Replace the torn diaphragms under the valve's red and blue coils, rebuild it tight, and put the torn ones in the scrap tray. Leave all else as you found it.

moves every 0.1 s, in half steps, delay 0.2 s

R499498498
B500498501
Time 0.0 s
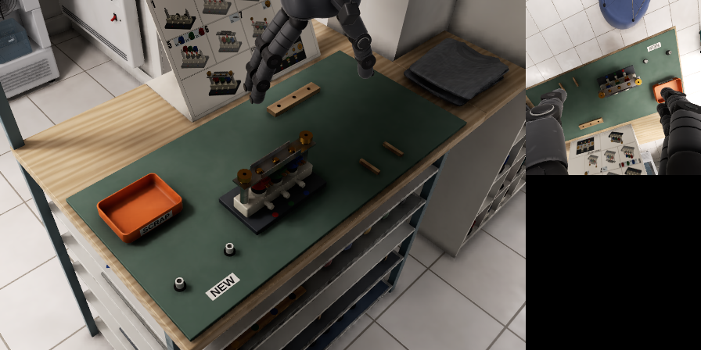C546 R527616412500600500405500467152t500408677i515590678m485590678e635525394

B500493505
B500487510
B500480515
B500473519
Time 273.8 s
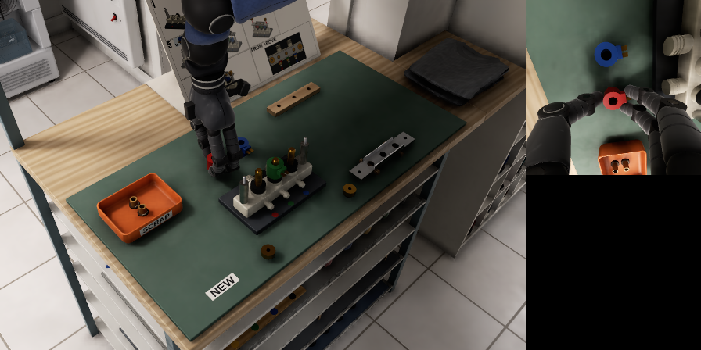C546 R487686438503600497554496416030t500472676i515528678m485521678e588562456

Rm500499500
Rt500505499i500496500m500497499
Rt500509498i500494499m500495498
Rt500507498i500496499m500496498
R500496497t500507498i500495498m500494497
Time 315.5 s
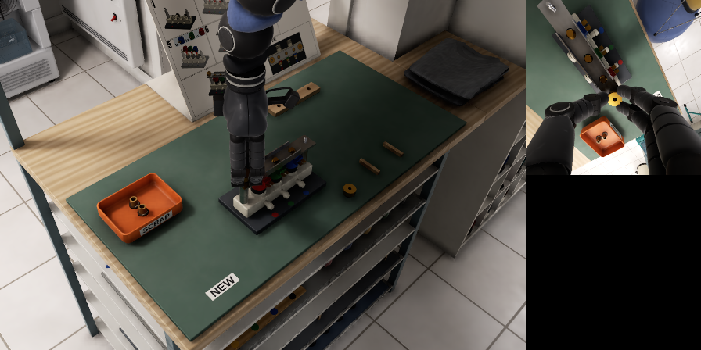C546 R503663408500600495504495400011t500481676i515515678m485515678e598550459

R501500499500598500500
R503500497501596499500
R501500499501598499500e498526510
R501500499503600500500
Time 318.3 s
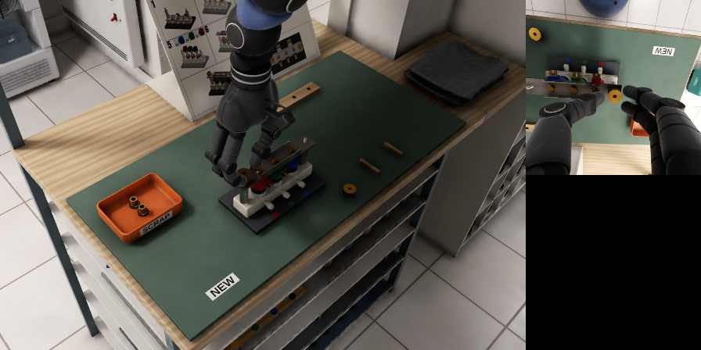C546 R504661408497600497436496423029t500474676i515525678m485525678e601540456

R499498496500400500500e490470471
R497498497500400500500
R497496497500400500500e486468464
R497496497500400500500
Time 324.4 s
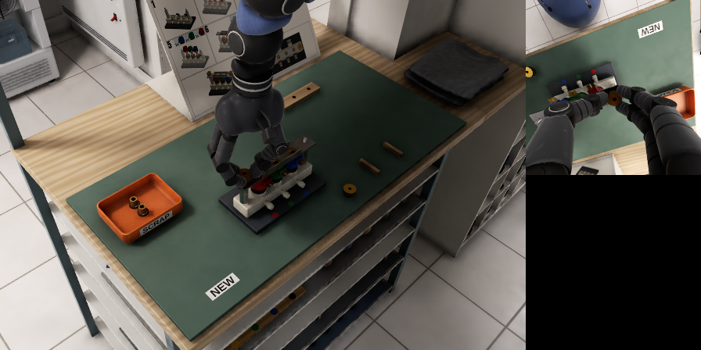C546 R504664407496600498404495472011t500481675i515514678m485515678e599560464

R501498499500558500500t500502499i500498499m500498499e498462483
R501498499500534500500t500499500i500501500m500501500e499466484
Rt500498500i500503500m500502500
R503498500500504500500t500497500i500503500m500503500
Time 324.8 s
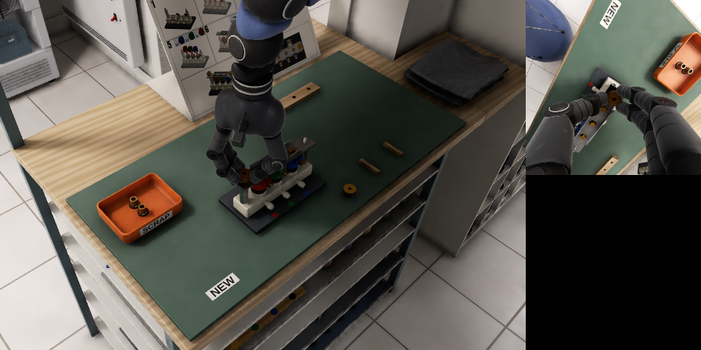C546 R504664407496600501405496530012t500480676i515515678m485515678e598556462

Rt500495500i500506500m500506500
Rt500495500i500508500m500508500
Rt500498501i500508500m500506500
R499496496i500504500
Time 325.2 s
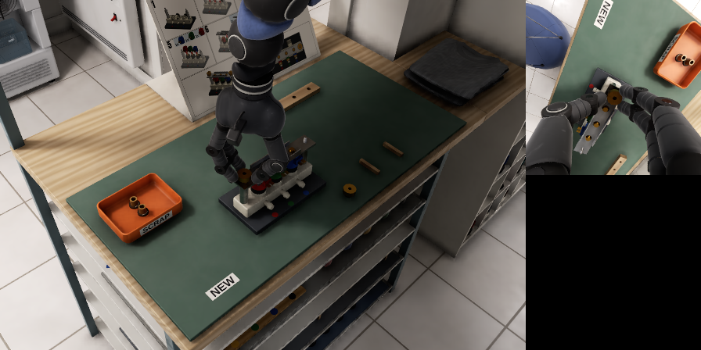C546 R504664408496600501407496536020t500476676i515519678m485519678e599554461

R499490496503496500500i500501500e499484493
R500484497501486501500i500499500e503462483
R500484497500458500500e509454483
R501490499500430500500i500499500e509466489
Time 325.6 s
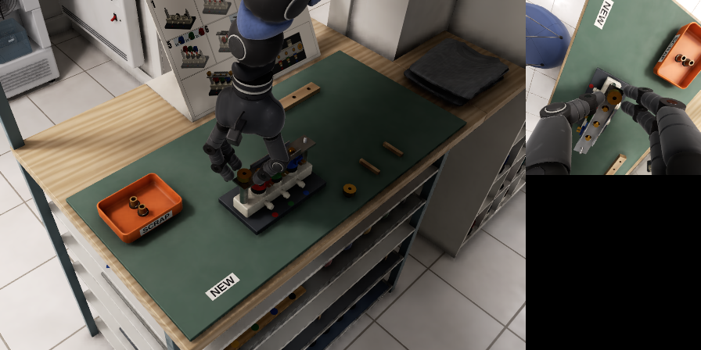C546 R504663407496600501406496535029t500474677i515526678m485525678e598552460

R500494500500412500500e507476493
R500498500500406500500
R500498500500406500500e505480490
R500498500500410500500e500490494
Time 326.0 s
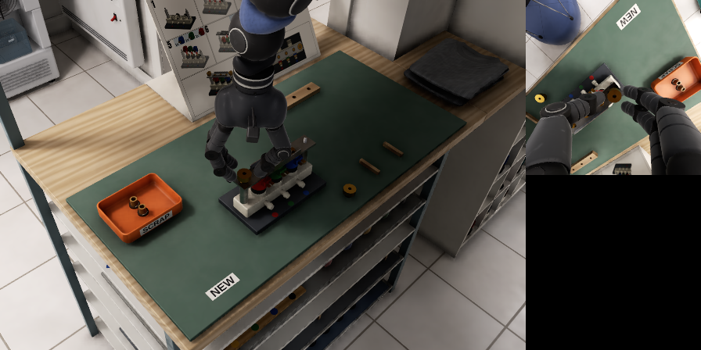C546 R504661408496600500400496492028t500474677i515525678m485525678e600544457

R499496499500412500500
R499498499500408500500
R497498497500404500500
R497496497500400500500e491476476
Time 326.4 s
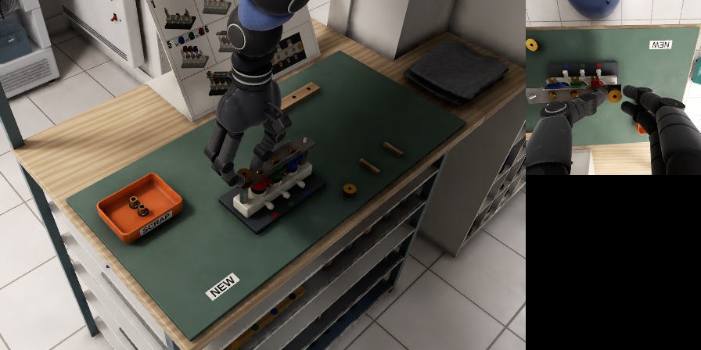C546 R504661408497600497427496432028t500474677i515525678m485525678e601540456

R499496499500400500500
R497496497500402500500e488468467
R497498497500400500500
R497496497500400500500e484466460
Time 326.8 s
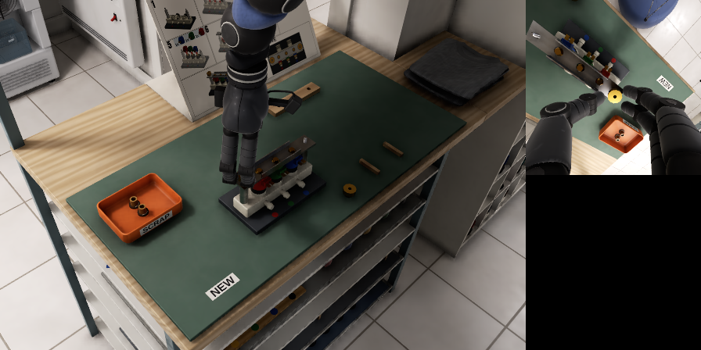C546 R503661408499600496481496402028t500474677i515525678m485525678e600535451

R499498496500398500500
R497496494500398500500
R497498494500396500500e483464453
R499496496501396501500
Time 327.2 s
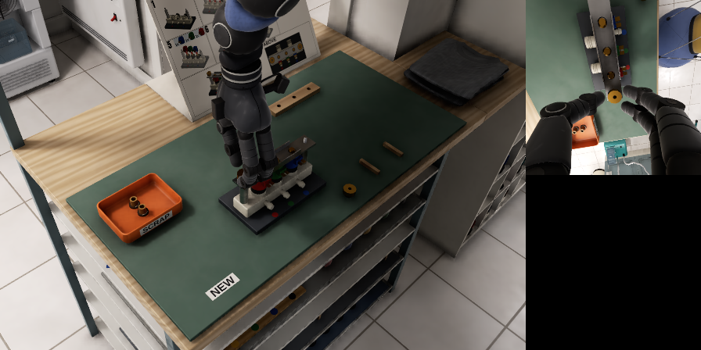C546 R503661408503600496560495420028t500474677i515525678m485525678e597527443

R500498494501394501500
R500498494500392500500e487464449
R500496494500390500500
R500496494500392500500e492464445
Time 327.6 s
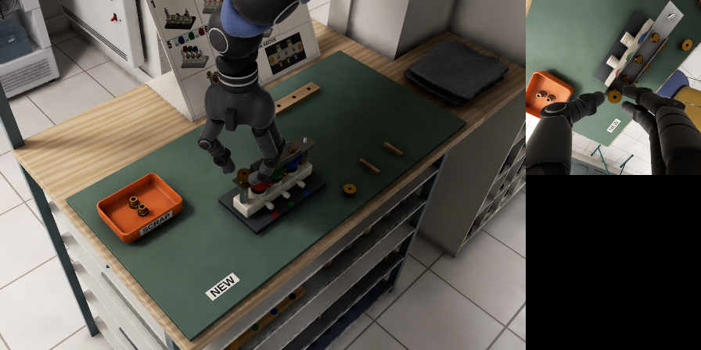C546 R503661408504600500599496484028t500474677i515525678m485525678e594519433

R503498494500390500500
R503498494500392500500
R502496496499390501500e496470452
R502496496499392501500
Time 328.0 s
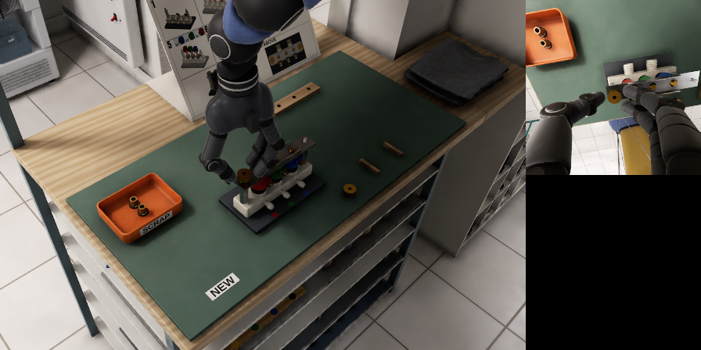C546 R503662407504600503580495560028t500474677i515525678m485525678e593510420

R504496496500394500500
R503498497500396500500
R501498499500400500500e501488477
R504498499500408500500e509508524
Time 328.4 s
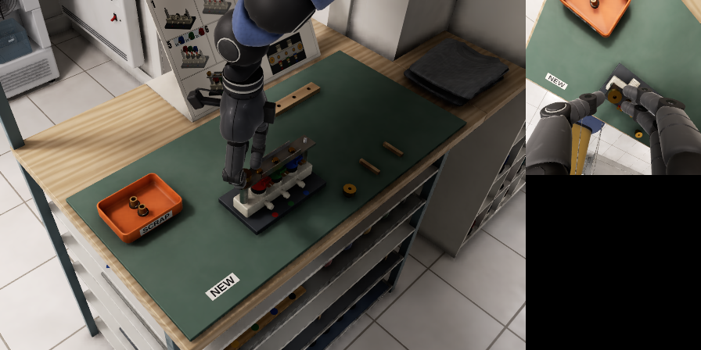C546 R503661407501600504523496597028t500474677i515525678m485525678e592504409

R504500499500422500500t500505500i500495500m500494500e515524563
R503506500499452501500e507530560
R499512499500480500500t500505500i500495500e496526539
R499508496500494500500t500502500i500495500m500494500e492522527
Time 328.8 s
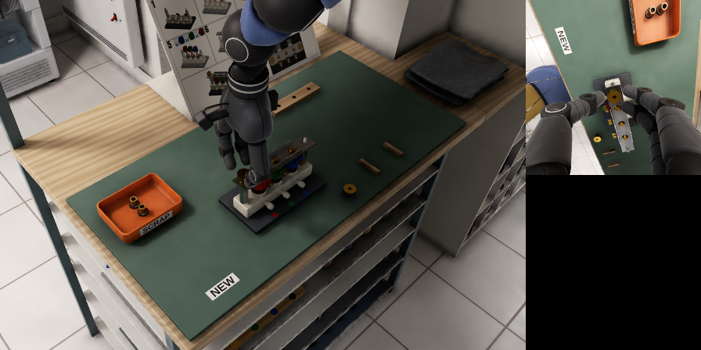C546 R504661407498600504449495586026t500475677i515524678m485524678e595504412

Rt500501500i500495500m500494500e495518524
R500500497i500495500m500499500
Ri500495500
Rt500506498i500497499m500495498
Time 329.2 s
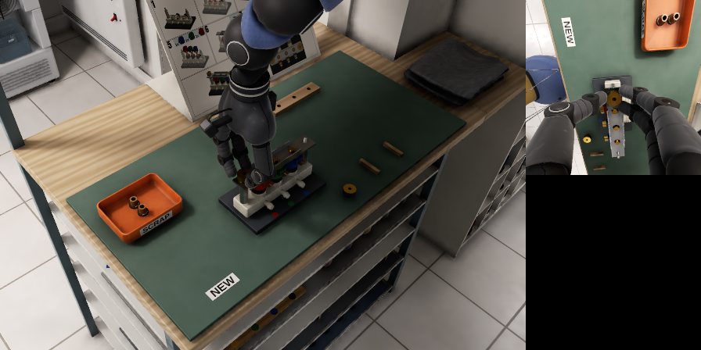C546 R504663407497600503441496581017t500478677i515518678m485518679e595507418

Rt500513495i500492497m500489496
R500498497501506499500t500520492i500487494m500484494e495514513
R500498497501530499500t500514495i500490496m500488496e499534542
R499498496500558500500t500513495e501556574
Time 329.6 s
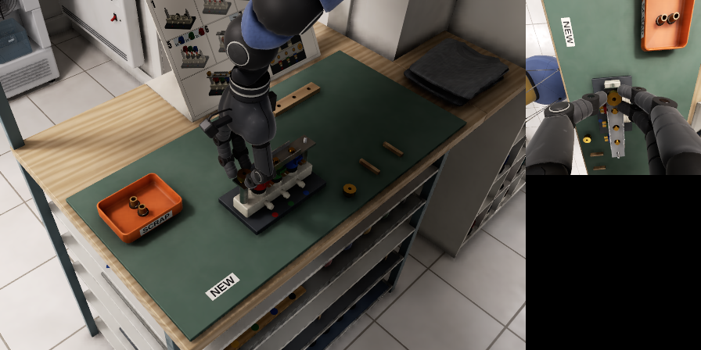C546 R504664407497600503441496581015t500479677i515516678m485517678e595507419

R499498499500584500500t500515494i500490496m500488496e498562574
R499498499500602500500t500517492i500487494m500485494
R497496497501608499500t500519492
R497498497501608499500
